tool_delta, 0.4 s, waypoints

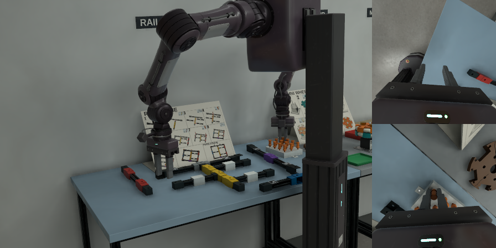R 462 554 2050, 0 100 0, 94 0 -33, 15. L -99 450 1327, 0 100 0, -70 0 72, 44. Base. Camera 602, -1 21 98, 100 6 0

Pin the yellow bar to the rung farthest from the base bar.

R497499464500500500486 L500500500 B500500500
